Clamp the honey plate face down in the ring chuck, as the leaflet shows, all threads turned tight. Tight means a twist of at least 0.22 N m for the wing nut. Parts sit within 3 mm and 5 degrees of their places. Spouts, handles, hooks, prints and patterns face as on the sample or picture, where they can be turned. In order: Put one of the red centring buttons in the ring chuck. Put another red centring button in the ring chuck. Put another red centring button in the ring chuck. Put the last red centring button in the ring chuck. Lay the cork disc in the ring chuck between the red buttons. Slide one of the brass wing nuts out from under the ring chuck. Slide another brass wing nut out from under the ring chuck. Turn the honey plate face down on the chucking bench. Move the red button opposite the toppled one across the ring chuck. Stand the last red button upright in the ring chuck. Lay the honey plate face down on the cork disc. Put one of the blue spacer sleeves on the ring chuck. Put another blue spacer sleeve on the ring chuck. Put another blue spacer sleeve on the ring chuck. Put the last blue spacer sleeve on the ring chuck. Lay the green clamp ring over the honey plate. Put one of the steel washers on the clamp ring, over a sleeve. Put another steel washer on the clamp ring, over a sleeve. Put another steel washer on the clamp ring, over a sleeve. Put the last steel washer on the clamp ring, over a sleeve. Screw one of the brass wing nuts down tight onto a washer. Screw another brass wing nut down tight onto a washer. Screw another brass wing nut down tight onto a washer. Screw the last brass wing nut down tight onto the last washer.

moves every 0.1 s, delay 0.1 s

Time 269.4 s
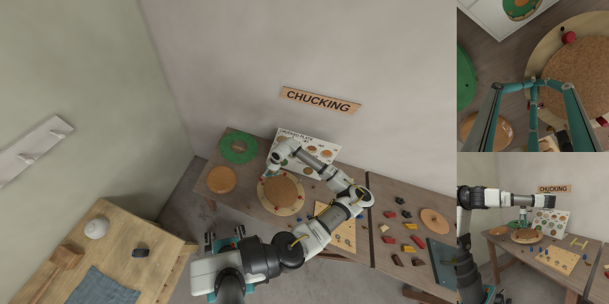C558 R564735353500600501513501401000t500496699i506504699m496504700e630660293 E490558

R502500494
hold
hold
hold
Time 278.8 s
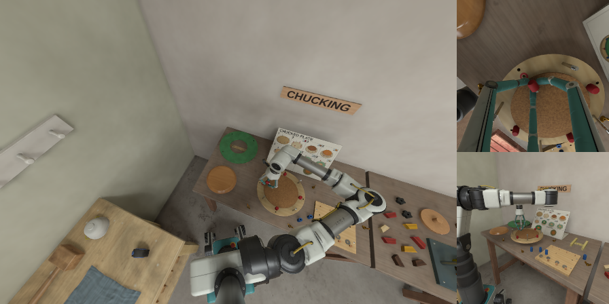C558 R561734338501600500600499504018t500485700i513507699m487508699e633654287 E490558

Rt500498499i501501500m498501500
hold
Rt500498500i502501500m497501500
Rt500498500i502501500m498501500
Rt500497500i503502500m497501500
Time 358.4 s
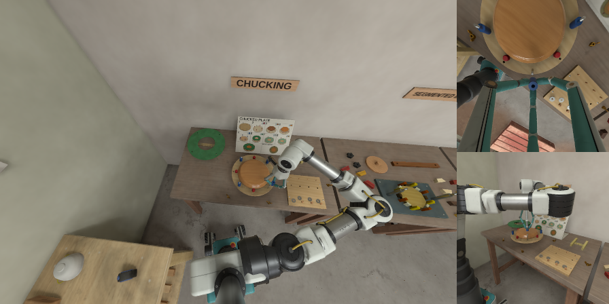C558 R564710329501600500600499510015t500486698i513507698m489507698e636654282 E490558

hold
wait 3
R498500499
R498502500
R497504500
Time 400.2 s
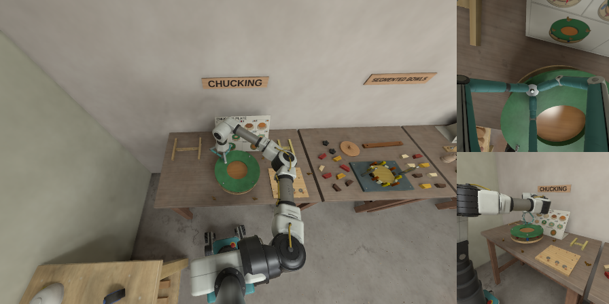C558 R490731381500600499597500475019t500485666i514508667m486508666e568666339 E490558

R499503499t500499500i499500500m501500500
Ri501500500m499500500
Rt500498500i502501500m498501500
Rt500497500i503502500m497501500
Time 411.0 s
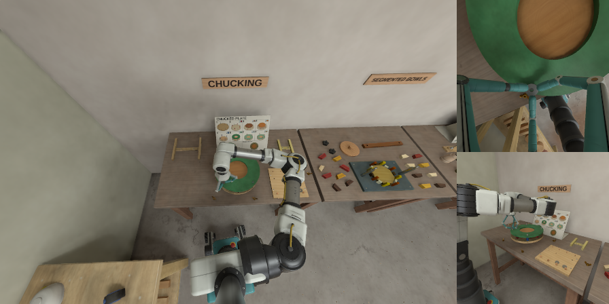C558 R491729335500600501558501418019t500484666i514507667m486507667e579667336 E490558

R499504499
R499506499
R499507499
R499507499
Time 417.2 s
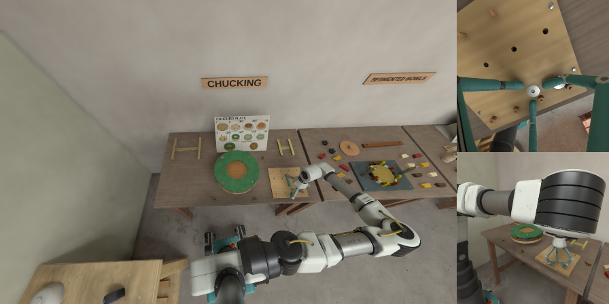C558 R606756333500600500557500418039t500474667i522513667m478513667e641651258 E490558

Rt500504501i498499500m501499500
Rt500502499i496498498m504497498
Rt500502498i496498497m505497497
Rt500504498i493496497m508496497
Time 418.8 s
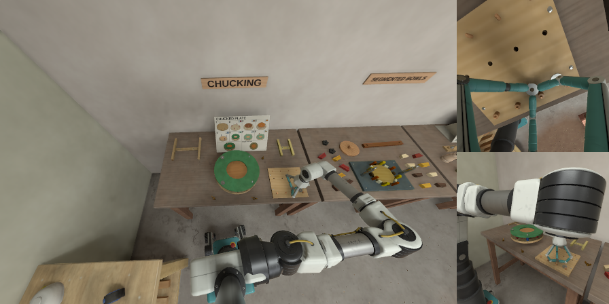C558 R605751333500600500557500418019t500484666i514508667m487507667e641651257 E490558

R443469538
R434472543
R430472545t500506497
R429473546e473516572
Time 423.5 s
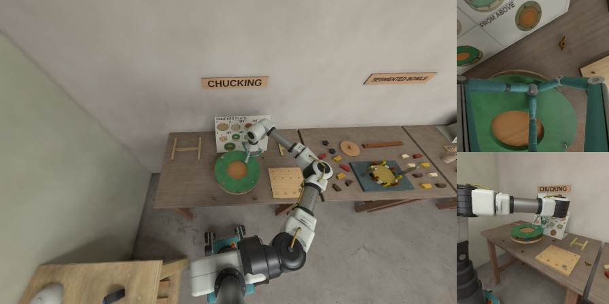C558 R535732382500600500557500418019t500484666i514508667m486507667e602663324 E490558

Rt500498500i502501500m498501500
R500499498t500496500i503502500m496502500
Rt500493501i506504500m493504500
Rt500494501
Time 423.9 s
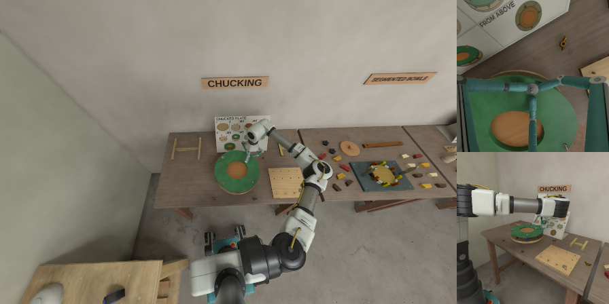C558 R535732382500600500557500418025t500481666i516510667m484509667e602663324 E490558

Rt500496501i504502500
Rt500498501
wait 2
R499489499t500498500i502501500m499501500
R501481498
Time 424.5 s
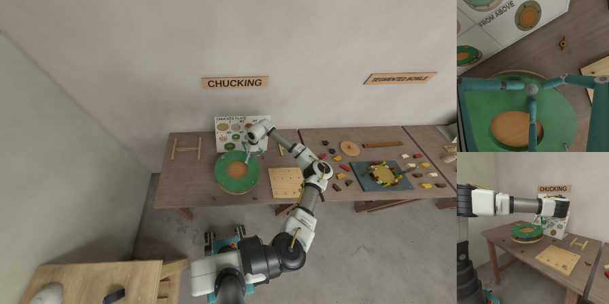C558 R535732382500600500557500418036t500475667i521512667m479512667e602663324 E490558

R513478491500499500500
R528484481500498500500
R546494470500497500500
R558502462500497500500
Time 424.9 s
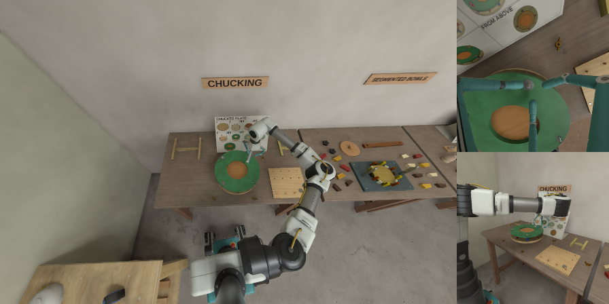C558 R539727380500600500558500418040t500473667i523513667m478513667e606661321 E490558

R565508458499496500500
R568510456499496499500
R569511456499496499500
R569511456499496500500
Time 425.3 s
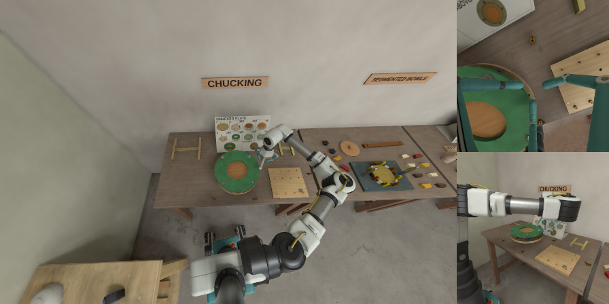C558 R558729369500600500561500421040t500473667i523513667m478513667e621661306 E490558

R569510456500496500500
R569510456500496500500
R569510456500496500500
R569511456499496499500
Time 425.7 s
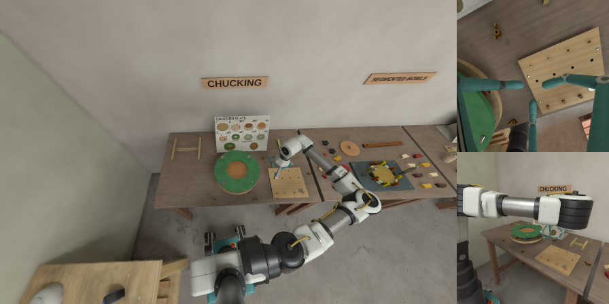C558 R579733355500600500564500424040t500473667i523513667m478513667e634658285 E490558

R568511456499496500500
R567510457500496500500
R562509460500496500500e510484438
R555508464
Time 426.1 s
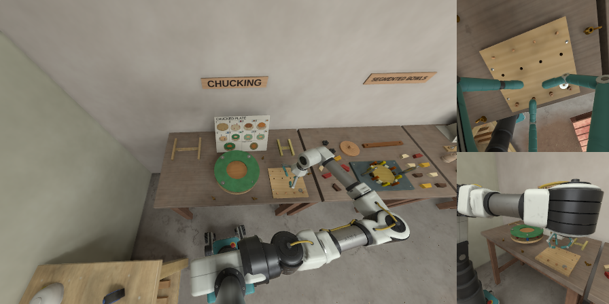C558 R601737342500600500568500426040t500473667i523513667m478513667e641653263 E490558

R542506472500497499500
R531505479
R518502487
hold
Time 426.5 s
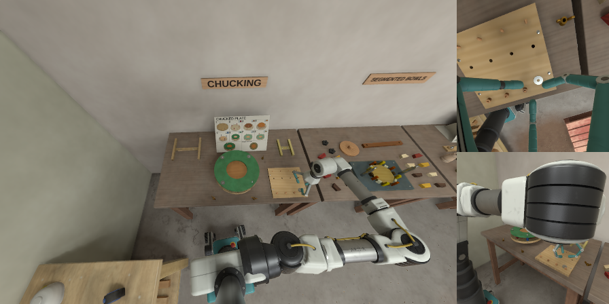C558 R616740333500600500570500429040t500473667i523513667m478513667e642649249 E490558

hold
hold
hold
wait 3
R499508499500500501500
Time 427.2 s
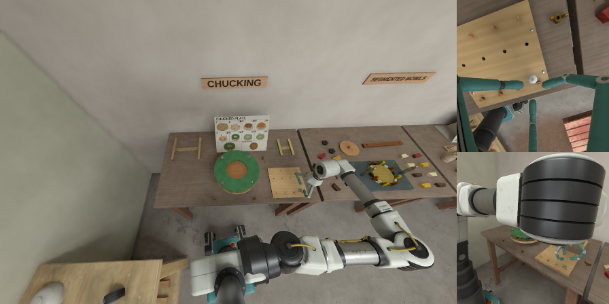C558 R619740332501600500570499429040t500473667i523513667m478513667e642649247 E490558

R499518499
R499529499
R499535499
R499533499
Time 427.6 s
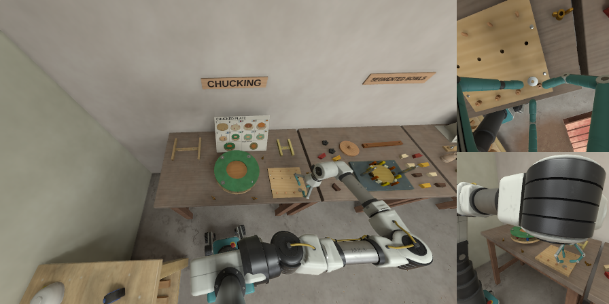C558 R619746332500600500570500429040t500473667i523513667m478513667e642649248 E490558

R499528499
R499520499
R499513499
hold
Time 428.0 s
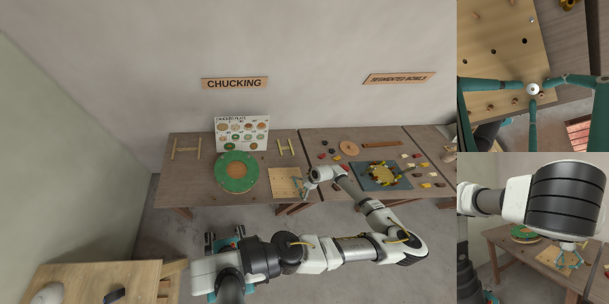C558 R619755332500600500570500429040t500473667i523513667m478513667e642650251 E490558

hold
hold
Rt500502501i498499501m502499501
Rt500508501i493496501m507496501
Rt500511501i490494500m510494500
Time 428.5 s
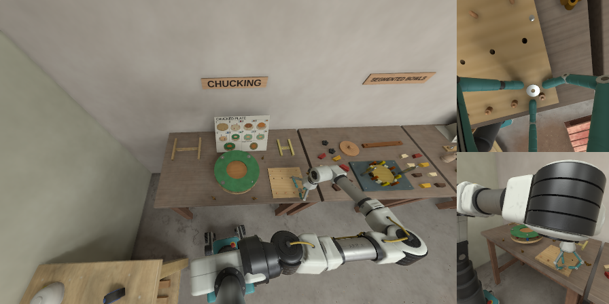C558 R619756332500600500570500429039t500474667i523513667m478513667e642650252 E490558

Rt500504500i498499499m502499499
Rt500503499i496498498m505498498
Rt500502498i495498497m505498497
Rt500504499i493496498m507496498
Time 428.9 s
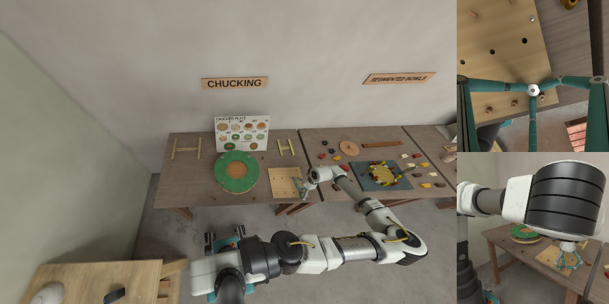C558 R619756332500600500570500429024t500483666i516509667m484509667e642650252 E490558

Ri495497499m504497499
hold
R499500499i495497498m505497498
Rt500503499i494497497m506497497
Rt500504498i493496497m507497497
Ri492496496m508496496
R499499499
R499490499
R497480499
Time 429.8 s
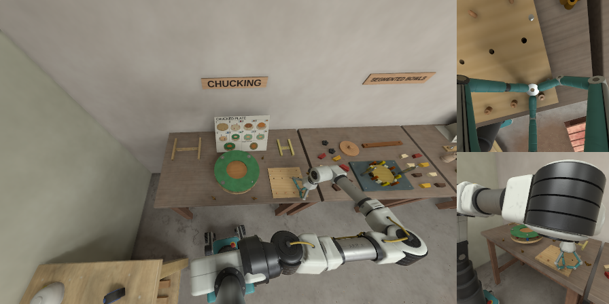C558 R619756332500600500570500429019t500485666i515508667m486508667e642650252 E490558

R486470500t500505497
R472466500
R451466501
R435468502
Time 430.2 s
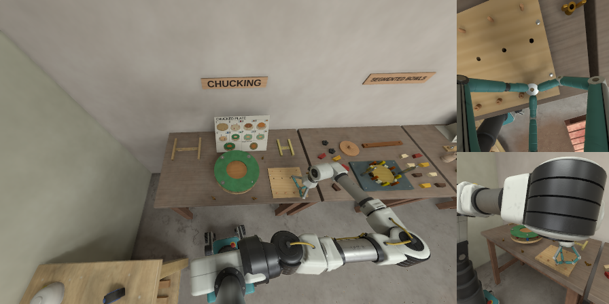C558 R614748332500600500570500429019t500484666i514508667m487508667e642649251 E490558

R424470503
R420472503
R418472502
R418472502
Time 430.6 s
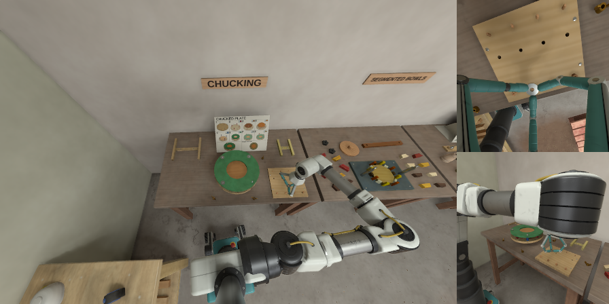C558 R591739333500600500570500429019t500484666i514508667m487508667e641651259 E490558

R418472502
R418472502
R418472502t500506497i493494496m507495496e475511568
R419473502500500501500e469508569
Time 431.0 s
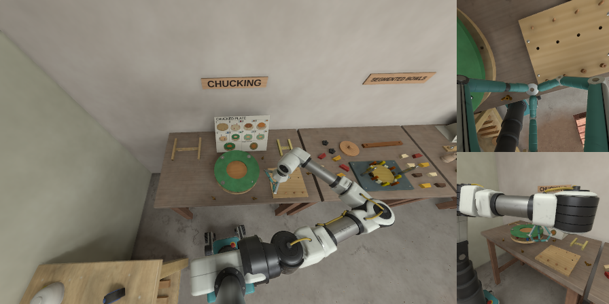C558 R566731334500600500570500429019t500484666i514508667m487508667e637657277 E490558

R425474502
R434477501
R447481500
R461486499
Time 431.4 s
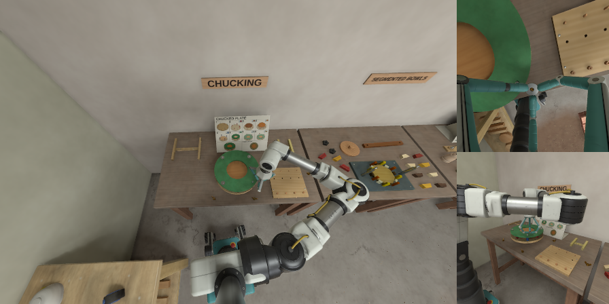C558 R543722334500600500570500429019t500484666i514508667m487508667e626658299 E490558

R476491499
hold
hold
Rm506494496
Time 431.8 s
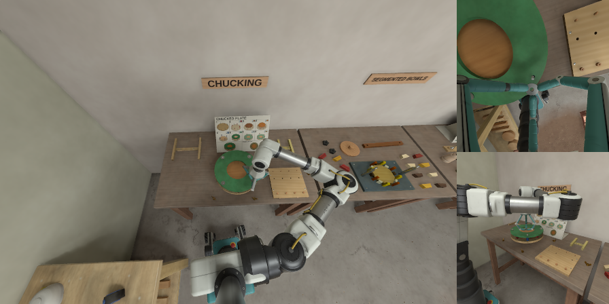C558 R536720334500600500570500429019t500484666i514508667m487508667e620659308 E490558

hold
hold
hold
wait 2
R500505501
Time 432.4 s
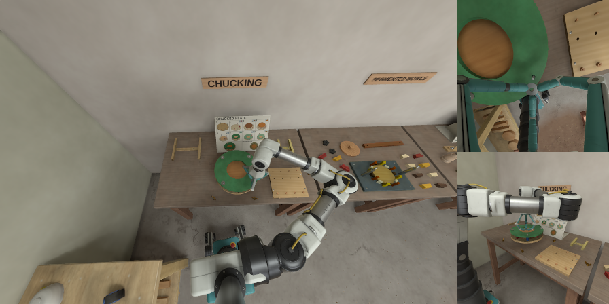C558 R536720335499600500570501429019t500483666i514508667m487507667e620659308 E490558

R501512502t500507496i494494497
R502518504
R502519504
R501517502
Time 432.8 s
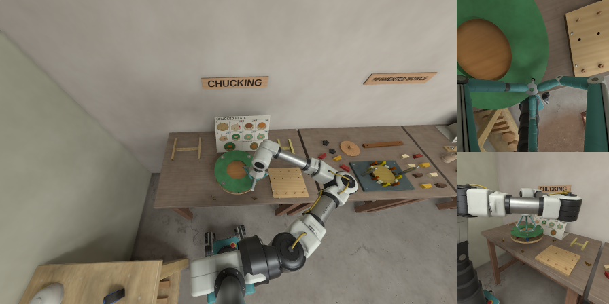C558 R536724336499600500570500429019t500483666i514508667m487507667e620660308 E490558

R500514501
R500509499
hold
Rm505495497
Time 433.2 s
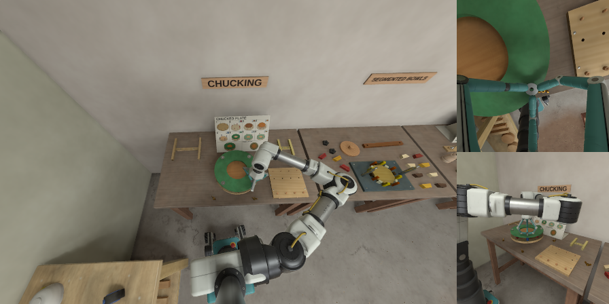C558 R537728336499600500570500429019t500483666i514508667m487507667e620662307 E490558

hold
hold
R499500499500500499500
R499502499
R499505499
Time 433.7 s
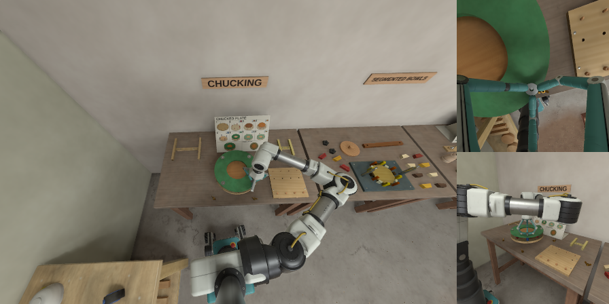C558 R537729336500600500570500429019t500483666i514508667m487507667e620662307 E490558

R499506499
R499507499
R499507499t500507497i496495497m504496498
Rt500503499i498498499m502498499
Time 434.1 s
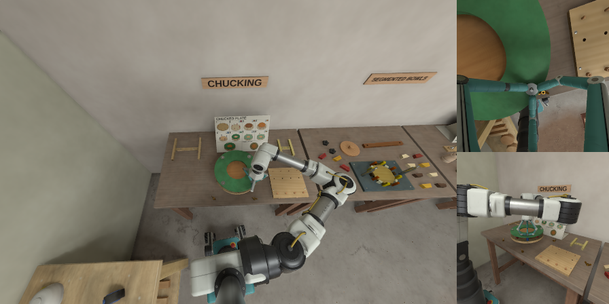C558 R537731336500600500570500429019t500483666i514508667m487507667e620662307 E490558

Rt500499500i500501500m500500499
R499500499t500498500i500502500m499500499
Rt500497500i502502500m499501499
Rt500496500i504503500m495503500
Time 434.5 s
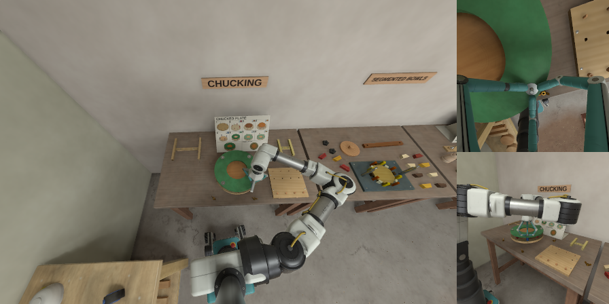C558 R537732336500600500570500429021t500482666i514508667m486507666e620663307 E490558

Rt500494501i507504500m493505501
Rt500495501
hold
hold
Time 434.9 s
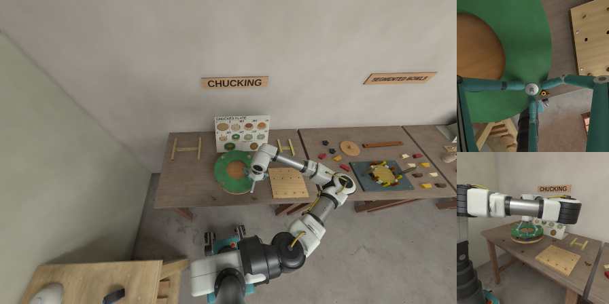C558 R537732336500600500570500429035t500476667i521512667m479512667e620663307 E490558

hold
Rt500499500
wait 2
R499492499
R499485499
R499475499
R499471498
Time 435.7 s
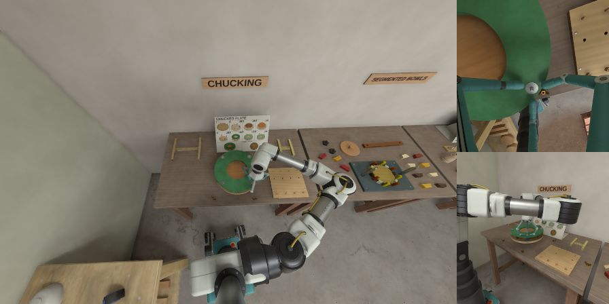C558 R537730337500600500570500429037t500475667i522512667m479512667e620662307 E490558

R499471498
R499476498
R499484499
R499491499
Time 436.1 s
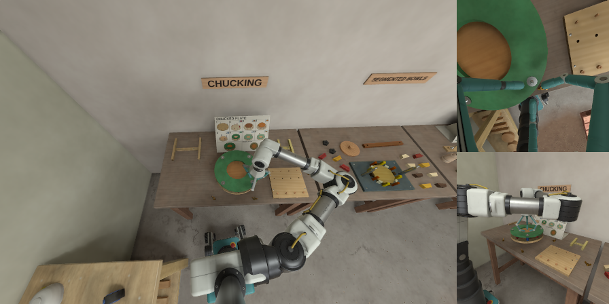C558 R537722336500600500570500429037t500475667i522512667m479512667e620660308 E490558

hold
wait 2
Rt500500501i500501501m499501501
Rt500491510i507504510m493504510
Rt500469526i525515526m474515526
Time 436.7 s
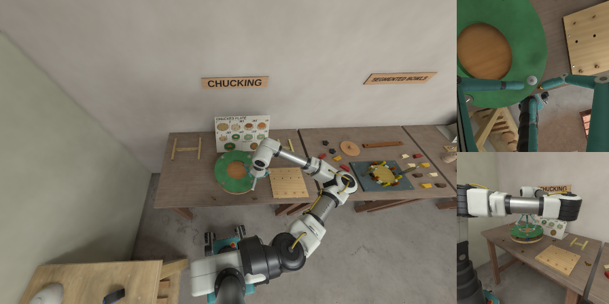C558 R537720336500600500570500429037t500475667i522512667m479512667e620659308 E490558

Rt500445530i547527530m453527530
Rt500446520i552530520m448530520
Rt500468507i534520507m466520507
Rt500483500i515509500m485509500
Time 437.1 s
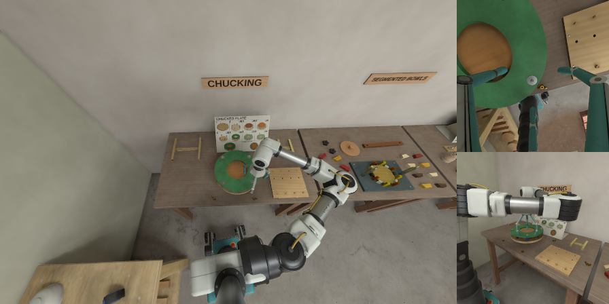C558 R537720336500600500570500429145t500421700i568539699m432539699e620659308 E490558

hold
hold
R505494501t500503500i497498500m502499500
R514489503500499500500t500510500i493495500m507496500
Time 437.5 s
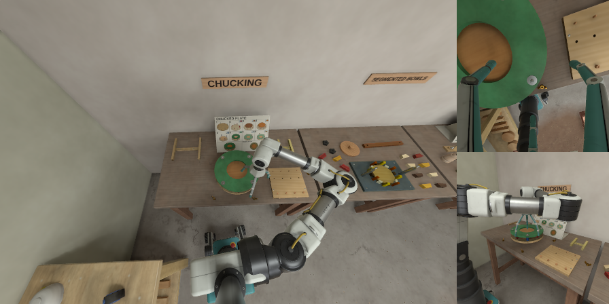C558 R537720336500600500570500429175t500404700i583548699m417548700e620659308 E490558

R531490507500498500500t500512500i490494500m510494500e521492473
R547495510500497500500t500511500i490494500m510494500e528492461
R561501514500497500500t500511500i490495500m510494500e533493451
R570504516500497500500t500511500i490494500m510494500e533494446
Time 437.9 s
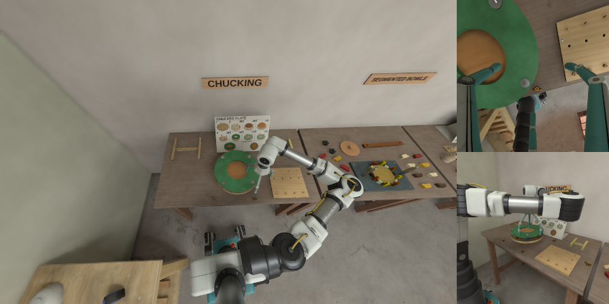C558 R545718338500600500572500430154t500417700i572541700m427542700e625658302 E490558

R574505517500496500500t500511500i490494500m510494500
R576505517501496499500t500511500i490494500m510494500
R577505517501496499500t500511500i490494500m510494500
R577505518501496499500t500511500i490494500m510494500
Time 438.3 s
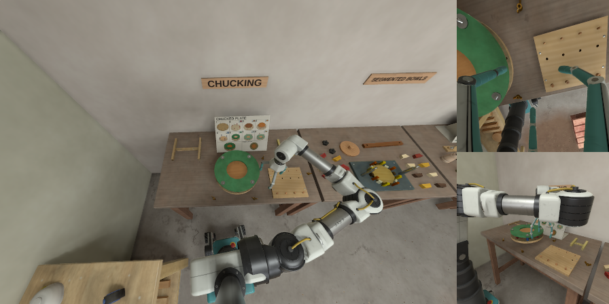C558 R567720344500600499574500433126t500431700i560534700m440535700e634656287 E490558

R577505518501496499500t500511500i490494500m510494500
R577505518500496499500t500511500i490494500m510494500
R576505518500496500500t500511500i490494500m510494500
R576505518500496500500t500512500i490494500m510494500
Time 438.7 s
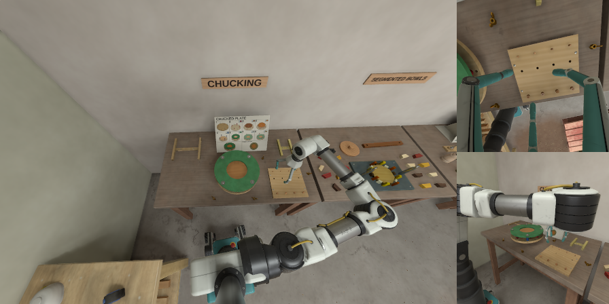C558 R591722350500600500577500436097t500445700i547527700m452527700e638655275 E490558

R576505517501496499500t500512500i489494500m510494500
R577505517501496499500t500512500i489494500m511494500
R576505517501496499500t500512500i489494500m511494500
R575507517501496499500t500512500i489494500m511494500
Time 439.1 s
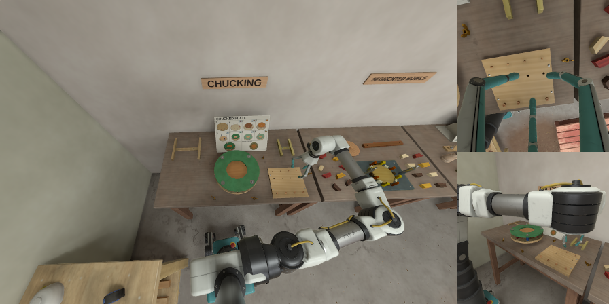C558 R615724356500600499580500440067t500460700i534520700m465520700e639654270 E490558

R568512516501496499500t500502499i498499499m502499499
R559517513501496499500t500510498i488493497m512493497
R541521509t500503500i498499500m502499500
R525521505i497498501m503498501
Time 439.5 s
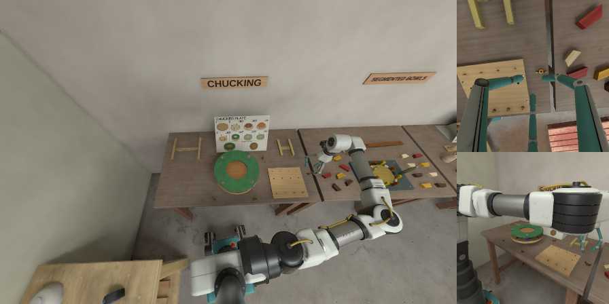C558 R637728362499600499582500443047t500470699i525515699m474515699e638655272 E490558

R511516501t500504499i494497499m506497499
Rt500517495i479488493m521488493
Rt500504499i496498499m505497499
Rt500495502i508504503m493504503
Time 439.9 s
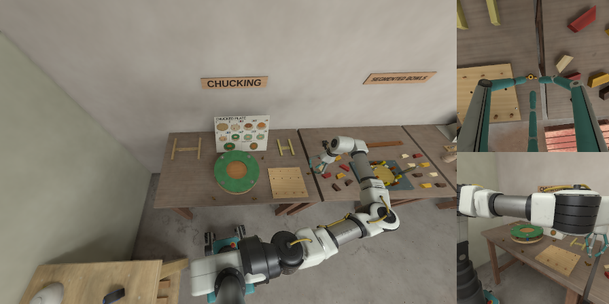C558 R644734363500600500583500445023t500480697i514508697m485509697e638656273 E490558

Ri514508505
hold
Rm498501500
Rt500499500
